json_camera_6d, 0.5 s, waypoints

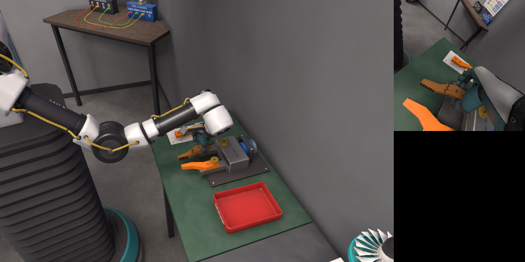R 13 59 998, -1 76 64, -32 -61 72, 35, tips 15 22 124, 24 72 125, 6 71 125, -10 40 66, -21 39 60. Base. Camera 751, 1 -76 -65
{"arm": {"position": [0.013, 0.059, 0.998], "rotation": [-0.946, 0.200, -0.256, -0.324, -0.613, 0.720], "gripper": 0.035, "thumb": [0.015, 0.022, 0.124], "index": [0.024, 0.072, 0.125], "middle": [0.006, 0.071, 0.125], "ring": [-0.010, 0.040, 0.066], "little": [-0.021, 0.039, 0.060]}, "base": [0.000, 0.000, 0.000]}

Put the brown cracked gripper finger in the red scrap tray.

{"arm": {"position": [0.014, 0.059, 0.999], "rotation": [-0.946, 0.200, -0.255, -0.324, -0.613, 0.721], "gripper": 0.010, "thumb": [0.015, 0.027, 0.124], "index": [0.024, 0.064, 0.125], "middle": [0.007, 0.065, 0.125], "ring": [-0.010, 0.040, 0.066], "little": [-0.021, 0.039, 0.060]}, "base": [0.000, -0.001, 0.000]}
